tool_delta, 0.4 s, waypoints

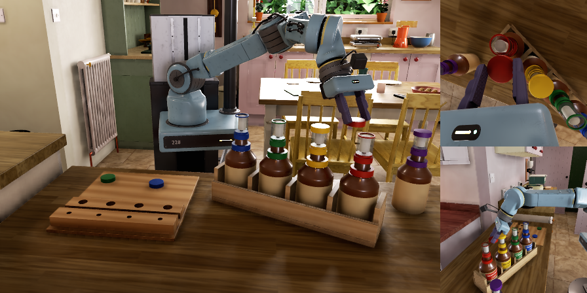R 269 210 747, 22 83 -52, -91 -1 -40, 39. Base. Camera 464, 0 35 94, 100 -1 0

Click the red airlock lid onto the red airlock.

R524501523500500500492 B500500500
